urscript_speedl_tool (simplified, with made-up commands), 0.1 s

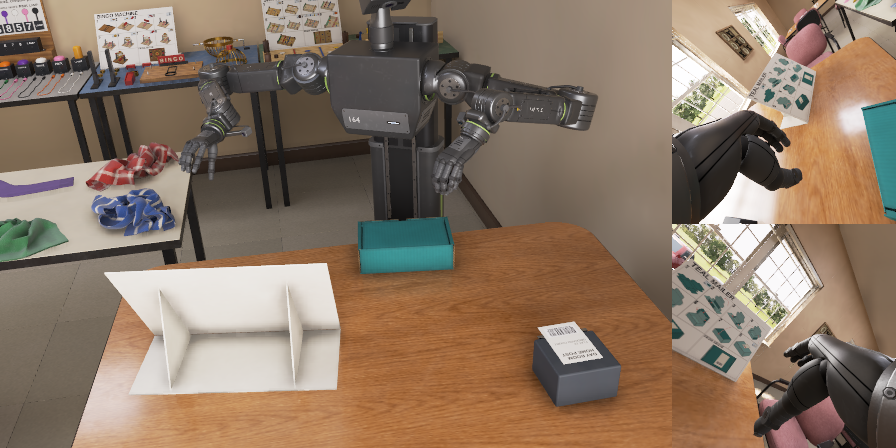R -383 658 1545, -17 82 -55, -24 -58 -78, 81, tips 12 -10 103, 18 88 105, 3 90 105, -11 91 102, -23 86 87. L 197 659 1371, -11 99 -8, 81 14 57, 32, tips 13 -17 104, 18 -61 105, 3 -62 105, -11 -62 102, -23 -63 92. Base. Camera 1666, -4 47 88, 100 8 0

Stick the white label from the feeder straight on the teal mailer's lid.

right: speedl(in_tool([0.001, -0.051, 0.074, 0.00, 0.00, 0.00]), a=5)
right: rq_move(0)
right: set_thumb([0.000, 0.000, 0.000])
right: set_index([0.000, 0.000, 0.000])
right: set_middle([0.000, 0.000, 0.000])
right: set_ring([0.000, 0.000, 0.000])
right: set_little([0.000, 0.000, 0.000])
left: speedl(in_tool([0.005, 0.015, 0.085, 0.00, 0.00, 0.00]), a=5)
left: rq_move(155)
left: set_thumb([0.000, 0.000, 0.000])
left: set_index([0.000, 0.000, 0.000])
left: set_middle([0.000, 0.000, 0.000])
left: set_ring([0.000, 0.000, 0.000])
left: set_little([0.000, 0.000, 0.000])
set_base([0.000, 0.000, 0.00])
